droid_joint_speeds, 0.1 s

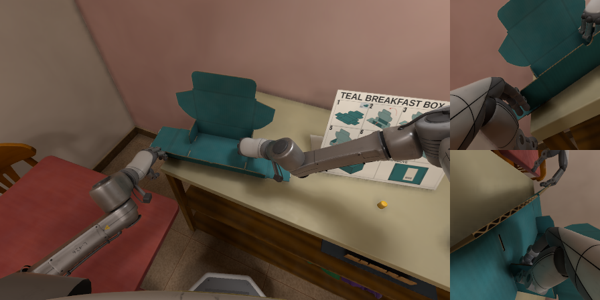R joints 67 44 -111 97 -25 -29 59, 632 -54 28, 68 -7 -73, 11 99 0, 0, tips 17 43 134, 24 56 135, 6 55 133, -11 54 131. L joints -7 43 -31 118 -14 -37 52, 523 277 29, 42 -8 -91, -89 17 -42, 47, tips 13 -19 134, 25 -83 135, 7 -82 135, -11 -83 131. Torso joints 771. Base. Head 4 52. Camera 124 7 663, 61 4 -79, 7 -100 0

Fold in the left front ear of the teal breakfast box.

[0.00, 0.00, 0.00, -0.01, 0.00, 0.01, 0.00, 1.00, 0.000, 0.000, 0.000, 0.000, 0.000, 0.000, 0.000, 0.000, 0.000, 0.000, 0.000, 0.000, 0.40, -0.07, -0.11, -0.10, 0.20, -0.24, -0.06, 0.54, 0.000, 0.000, 0.000, 0.000, 0.000, 0.000, 0.000, 0.000, 0.000, 0.000, 0.000, 0.000, 0.000, 0.000, 0.000, 0.00, 0.00, 0.00]
